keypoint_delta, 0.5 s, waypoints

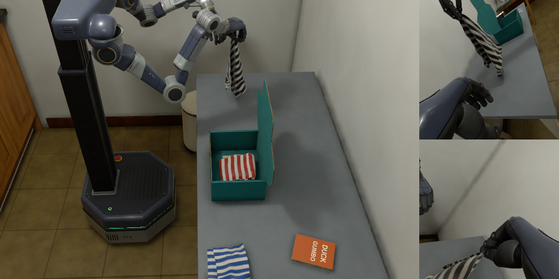R 101 916 1567, 23 94 25, 65 -34 68, 0, tips 12 47 124, 23 49 125, 3 52 127, -12 49 120, -27 49 110. L 17 1081 1835, 9 98 -15, -48 18 86, 41, tips 15 -19 124, 21 -75 125, 4 -75 125, -13 -76 122, -27 -78 109. Base. Camera 2044, 0 69 72, 100 0 0

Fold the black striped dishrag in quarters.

R500500500497502497503499503t505515493i497489496m501492496r500500500l500500500 L500500500498501503502499496t500500500i500500500m500500500r500500500l500500500 B500500500
